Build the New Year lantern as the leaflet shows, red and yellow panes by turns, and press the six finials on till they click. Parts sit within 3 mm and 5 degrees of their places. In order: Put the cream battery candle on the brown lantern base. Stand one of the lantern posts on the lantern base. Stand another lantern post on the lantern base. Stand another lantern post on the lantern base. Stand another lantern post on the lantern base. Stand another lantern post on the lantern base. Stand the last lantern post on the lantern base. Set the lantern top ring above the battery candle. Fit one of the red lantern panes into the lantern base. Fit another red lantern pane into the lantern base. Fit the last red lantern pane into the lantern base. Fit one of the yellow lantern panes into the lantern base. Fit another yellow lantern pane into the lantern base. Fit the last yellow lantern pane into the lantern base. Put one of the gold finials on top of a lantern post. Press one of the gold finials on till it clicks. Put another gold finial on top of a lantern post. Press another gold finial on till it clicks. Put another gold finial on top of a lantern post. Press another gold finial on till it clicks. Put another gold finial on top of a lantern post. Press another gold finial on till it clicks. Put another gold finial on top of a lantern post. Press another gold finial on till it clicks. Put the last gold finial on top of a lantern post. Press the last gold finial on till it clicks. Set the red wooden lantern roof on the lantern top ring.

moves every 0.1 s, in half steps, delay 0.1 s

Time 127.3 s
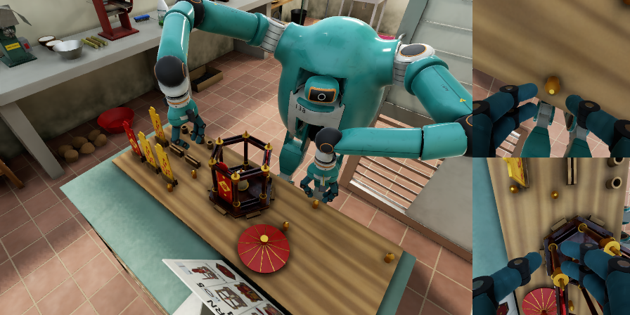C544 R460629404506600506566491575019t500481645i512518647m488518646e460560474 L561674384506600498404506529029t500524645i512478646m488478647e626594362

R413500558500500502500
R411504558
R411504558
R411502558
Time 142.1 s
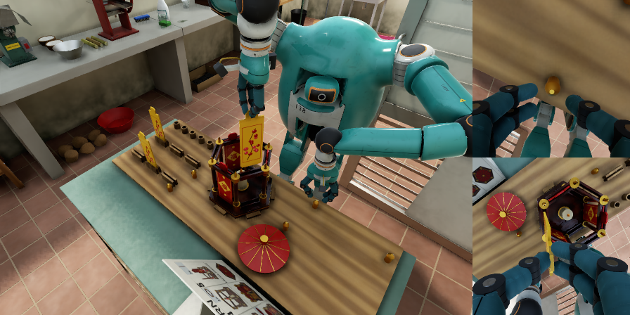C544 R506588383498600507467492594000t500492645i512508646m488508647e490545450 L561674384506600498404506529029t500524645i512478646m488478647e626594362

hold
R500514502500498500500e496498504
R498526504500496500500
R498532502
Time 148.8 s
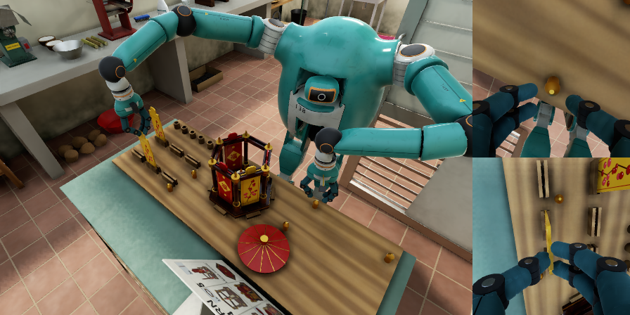C544 R412640431505600506565493576000t500492645i512508646m488507646e452571488 L561674384506600498404506529029t500524645i512478646m488478647e626594362

R506414499e512462499
R528410495
R551418491
R569430490
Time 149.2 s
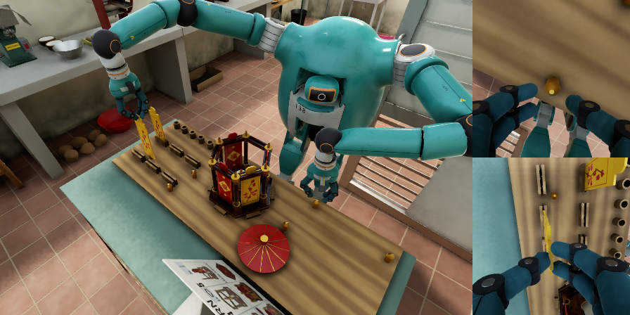C544 R416621430504600505565493576000t500492645i512508646m488507646e455563489 L561674384506600498404506529029t500524645i512478646m488478647e626594362

R581440489
R587446488
R587446488500502498500
R587446488
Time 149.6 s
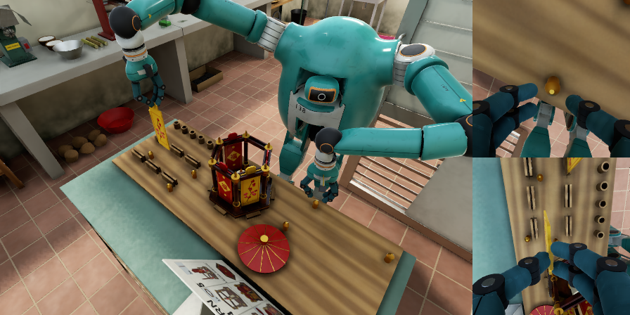C544 R434608428504600506565493576000t500492645i512508646m488507646e457556494 L561674384506600498404506529029t500524645i512478646m488478647e626594362

R587446486e516468505
R589446486e518466498
R589446488e518468494
R587446488e519472490
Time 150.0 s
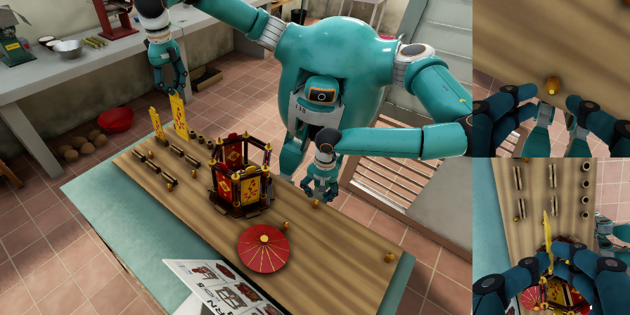C544 R453597425504600505565493575000t500492645i512508646m488507646e460549496 L561674384506600498404506529029t500524645i512478646m488478647e626594362

R587446488e523470486
R591456488e525468484
R595464485
R597480485
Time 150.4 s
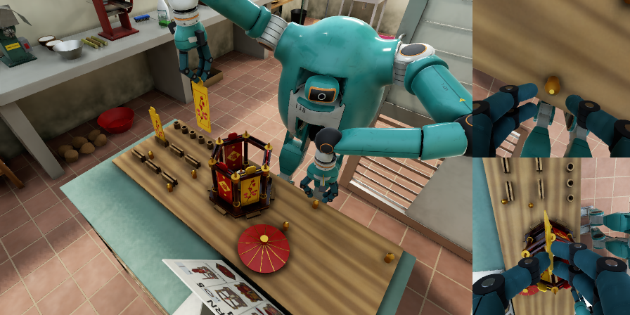C544 R476585423504600506565493575000t500492645i512508646m488507646e466540492 L561674384506600498404506529029t500524645i512478646m488478647e626594362

R601498487
R601506487
R601508485e528478471
R595510487e532476471
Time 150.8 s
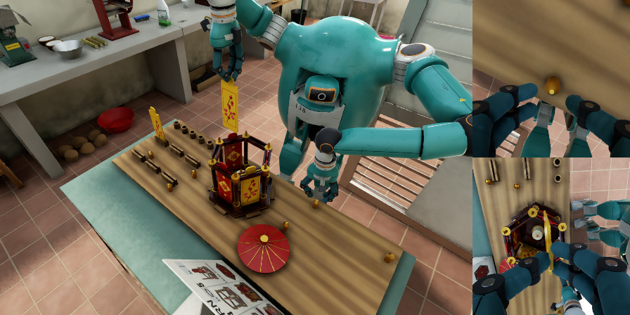C544 R495585420504600506565493575000t500492645i512508646m488507646e470537488 L561674384506600498404506529029t500524645i512478646m488478647e626594362

R587510488
R566508492
R540510494
R518506498
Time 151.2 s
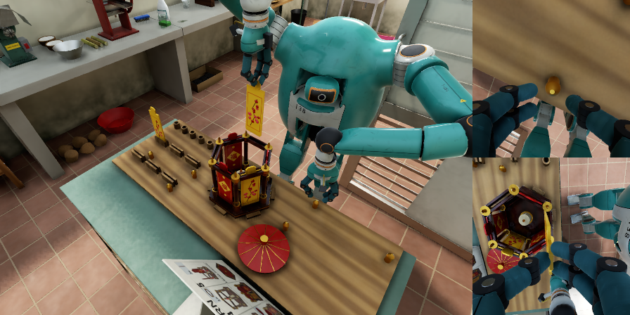C544 R512588418504600506566493575000t500492645i512508646m488507646e476533482 L561674384506600498404506529029t500524645i512478646m488478647e626594361

hold
hold
hold
R502512502500496500500
